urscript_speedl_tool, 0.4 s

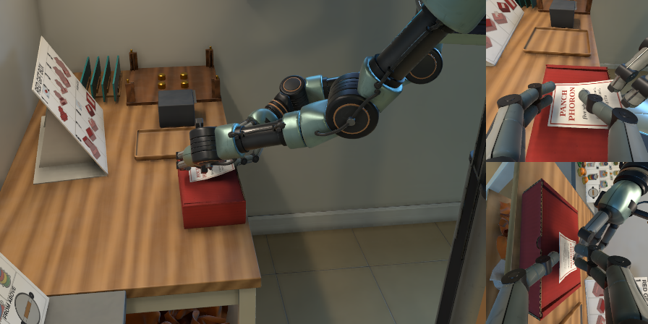R -24 726 1292, -68 48 -56, -52 -85 -10, 21, tips 0 -20 145, 12 19 147, -12 18 146. L -105 733 1275, -14 61 78, 99 2 16, 36, tips 0 26 146, 12 -25 146, -12 -29 148. Base. Camera 834, 0 50 87, 100 0 0

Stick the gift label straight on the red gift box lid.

speedl(in_tool([-0.009, 0.011, 0.014, 0.01, 0.03, -0.01]), a=5) # right
rq_move(211) # right
set_thumb([0.000, -0.003, 0.000]) # right
set_index([0.000, 0.000, 0.000]) # right
set_middle([0.000, 0.000, 0.000]) # right
speedl(in_tool([0.000, -0.001, 0.001, 0.00, 0.00, 0.00]), a=5) # left
rq_move(187) # left
set_thumb([0.000, 0.000, 0.000]) # left
set_index([0.000, 0.000, 0.000]) # left
set_middle([0.000, 0.000, 0.000]) # left
set_base([0.000, 0.000, 0.000])
